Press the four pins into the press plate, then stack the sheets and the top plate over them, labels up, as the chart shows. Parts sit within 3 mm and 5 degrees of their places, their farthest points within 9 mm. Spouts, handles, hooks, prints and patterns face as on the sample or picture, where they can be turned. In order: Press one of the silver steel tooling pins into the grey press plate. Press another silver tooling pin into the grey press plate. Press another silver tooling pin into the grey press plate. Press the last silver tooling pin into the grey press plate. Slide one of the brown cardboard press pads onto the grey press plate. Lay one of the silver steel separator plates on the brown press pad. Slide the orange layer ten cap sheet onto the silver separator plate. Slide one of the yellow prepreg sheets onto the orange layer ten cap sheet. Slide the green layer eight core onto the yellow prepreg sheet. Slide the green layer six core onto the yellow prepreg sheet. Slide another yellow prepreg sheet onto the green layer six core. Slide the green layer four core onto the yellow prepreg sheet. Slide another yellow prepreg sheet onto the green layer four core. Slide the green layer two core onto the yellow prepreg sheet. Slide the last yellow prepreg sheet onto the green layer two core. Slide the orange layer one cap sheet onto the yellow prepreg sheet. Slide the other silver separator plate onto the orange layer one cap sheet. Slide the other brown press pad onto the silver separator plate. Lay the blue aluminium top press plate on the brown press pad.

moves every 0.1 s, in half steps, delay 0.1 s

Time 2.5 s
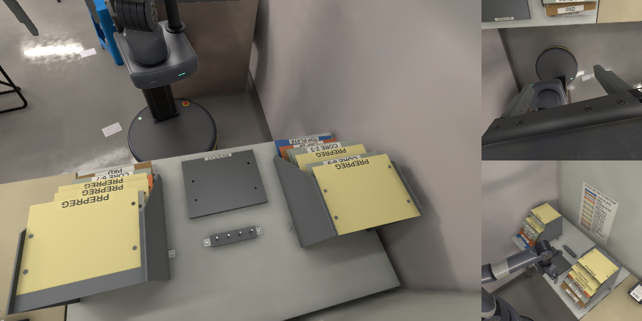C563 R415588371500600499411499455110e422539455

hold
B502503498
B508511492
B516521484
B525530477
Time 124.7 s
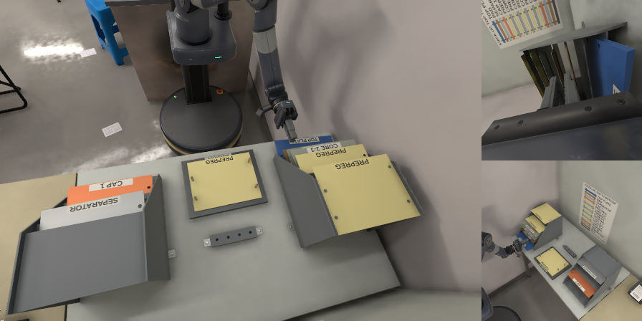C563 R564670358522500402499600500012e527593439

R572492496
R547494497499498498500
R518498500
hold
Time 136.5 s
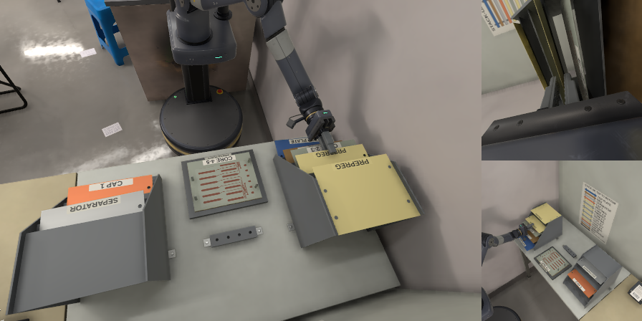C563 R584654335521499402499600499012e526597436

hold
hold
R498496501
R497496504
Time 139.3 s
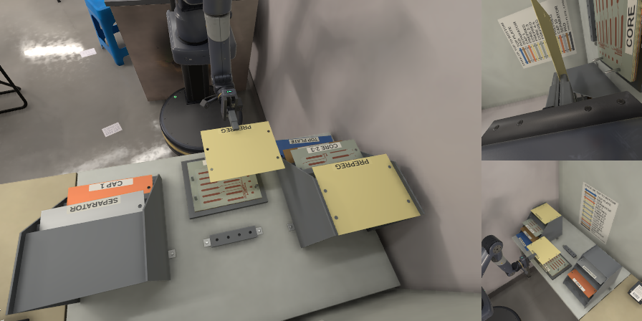C563 R509662357523498403499600498000e492580423

R458572456
R465560464
R474542475
R485522487
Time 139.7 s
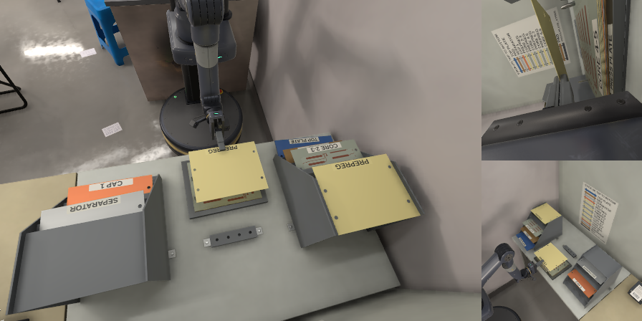C563 R499678347523498403499600498000e484596412

R493510495
hold
hold
hold
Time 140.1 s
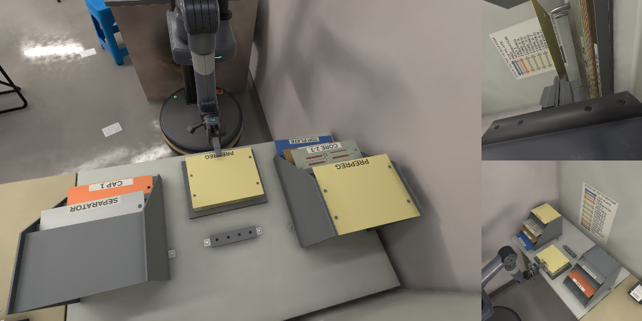C563 R497682345523498403499600498000e482599410

hold
hold
R501498502
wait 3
R497500504
R496504506502500499500
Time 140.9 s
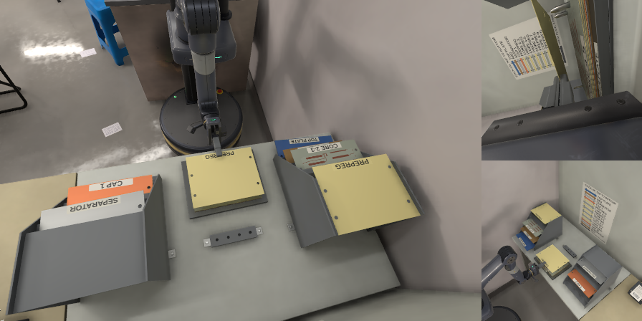C563 R497682345523498403499600498000e483599410

R497514504
R498522501
R498522501503500501500
R499516503507500501500
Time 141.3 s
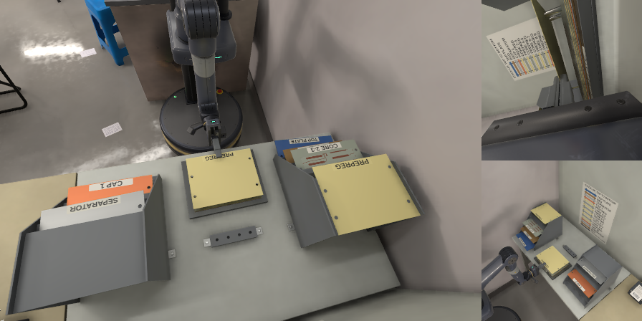C563 R497686345523500403499600500000e483602409

R499514503510500502500
R498512501508500503500
R498506501505500502500
hold
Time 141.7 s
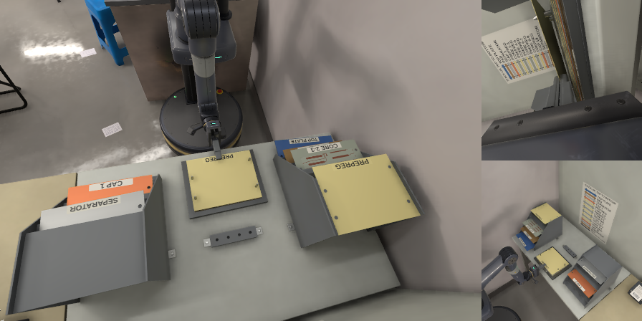C563 R497689345523506403498600506000e483601409

hold
hold
R499498503499500498510
R499498503499500498507
hold
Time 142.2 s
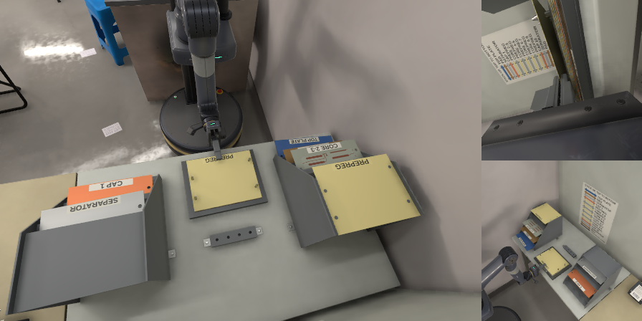C563 R497689345523507403498600507006e483601409

hold
R496498511
R493498528
R495494545498500501508
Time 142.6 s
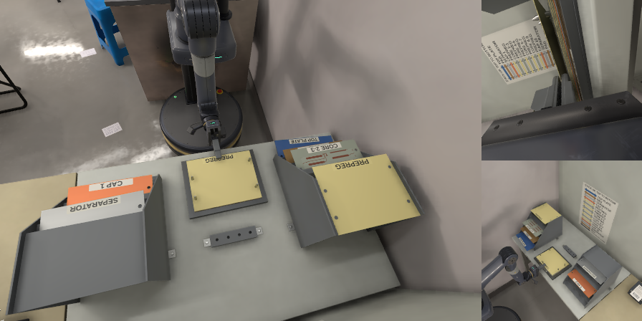C563 R497689347523507403498600506004e483601409

R502488555
R528480544
R567470519497500499500
R593464504
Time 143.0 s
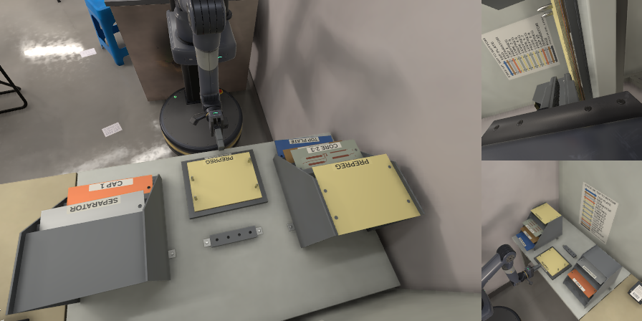C563 R501686356523506403498600506012e486599411

R599462498497500499500
R598462499497500499500
R599462498497500499500
R600462500497500499500
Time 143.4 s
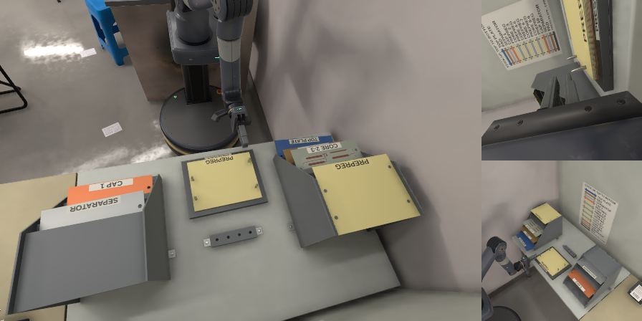C563 R523678356523504403498600504012e503593420

R598462499497500499500
R597462497497500499500
R597462497497500499500
R599462498497500499500
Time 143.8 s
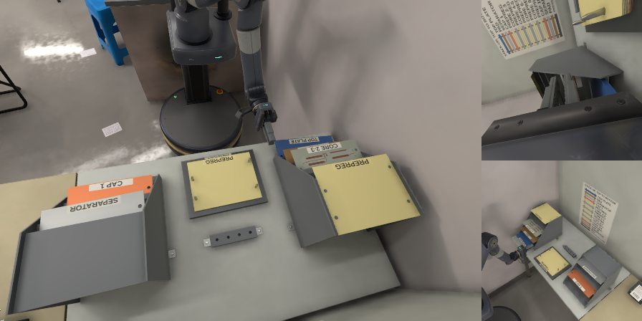C563 R545670355523502403499600502012e515589430

R598464499
R597468497497500499500
R600472496
R589482495
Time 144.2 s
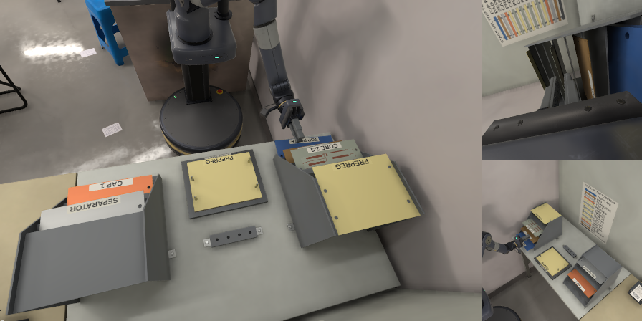C563 R567663353522500402499600500012e523589438

R573488495
R547494497500498500500
R520496499
R500498500
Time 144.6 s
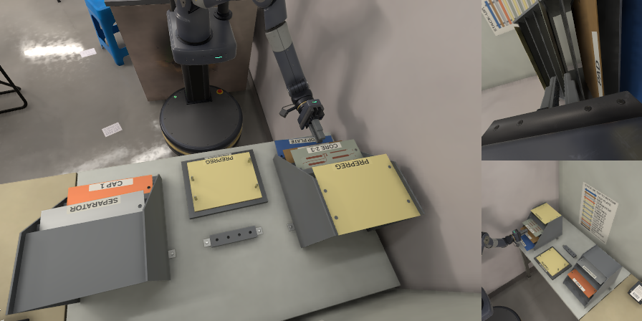C563 R582661352523500403499600500012e529593442

hold
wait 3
R496498500
hold
hold
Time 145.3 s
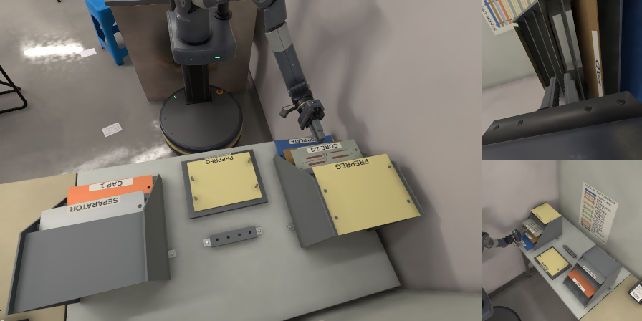C563 R582661352523500403499600500012e529594441

hold
R502498486499500498500
R505498469
R507498463
R507496468
